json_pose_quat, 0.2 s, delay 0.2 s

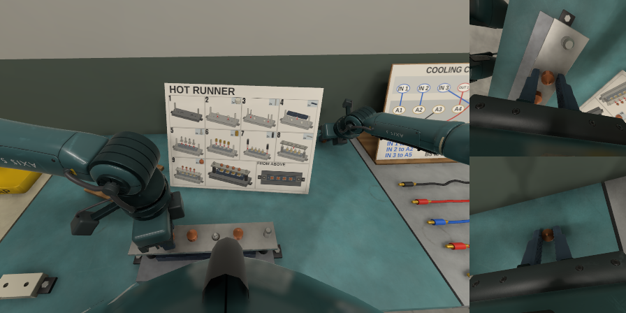R 676 -364 18, 59 0 -81, 1 -100 0, 20. L 278 123 119, 0 0 -100, 97 24 0, 29. Base. Camera 110 -3 504, 70 -2 -71, -3 -100 0
{"right": {"position": [0.676, -0.364, 0.018], "rotation": [0.001, -0.951, -0.004, -0.308], "gripper": 0.020}, "left": {"position": [0.278, 0.123, 0.119], "rotation": [0.001, -0.618, -0.786, -0.002], "gripper": 0.029}, "base": [0.000, 0.000, 0.000]}

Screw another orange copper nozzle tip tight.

{"right": {"rotation": [0.001, -0.951, -0.004, -0.309], "gripper": 0.000}, "left": {"position": [0.278, 0.123, 0.118], "rotation": [0.001, -0.448, -0.894, -0.001]}}
